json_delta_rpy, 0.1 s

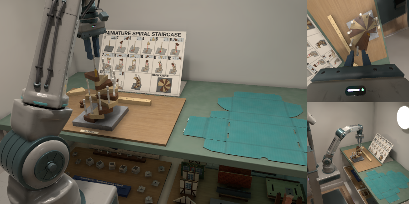R 556 87 245, 0 0 -100, -92 38 0, 23. Camera -319 -363 511, 87 22 -44, 23 -97 -3

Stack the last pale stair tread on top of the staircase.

{"arm": {"position": {"x": 0.5, "y": 0.8, "z": 6.4}}}
